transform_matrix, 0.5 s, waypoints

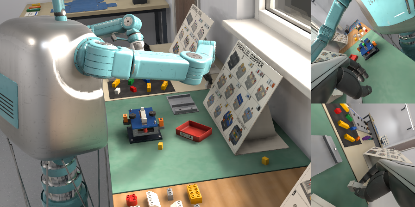R 698 -87 78, 37 -10 -93, 37 93 5, 4, tips 15 32 124, 16 57 126, 7 44 64. L 456 79 132, 0 1 -100, 34 94 1, 20, tips 15 -29 124, 24 -64 126, 6 -65 125. Base. Camera -529 -1265 773, 56 71 -42, 76 -64 -6
right matrix: -0.853 0.373 0.365 0.698 0.363 0.926 -0.099 -0.087 -0.375 0.048 -0.926 0.078; gripper: 0.004; thumb: 0.015 0.032 0.124; index: 0.016 0.057 0.126; middle: 0.007 0.044 0.064
left matrix: -0.939 0.344 0.002 0.456 0.344 0.939 0.006 0.079 0.000 0.006 -1.000 0.132; gripper: 0.020; thumb: 0.015 -0.029 0.124; index: 0.024 -0.064 0.126; middle: 0.006 -0.065 0.125
base: 0.000 0.000 0.000

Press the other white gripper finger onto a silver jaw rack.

right matrix: -0.730 0.602 0.325 0.627 0.574 0.797 -0.187 -0.115 -0.372 0.050 -0.927 0.149; gripper: 0.000; thumb: 0.018 0.049 0.118; index: 0.019 0.040 0.119; middle: 0.007 0.046 0.063
left matrix: -0.942 0.335 0.002 0.456 0.335 0.942 0.006 0.079 0.000 0.006 -1.000 0.133; gripper: 0.021; index: 0.024 -0.064 0.125; middle: 0.006 -0.065 0.126
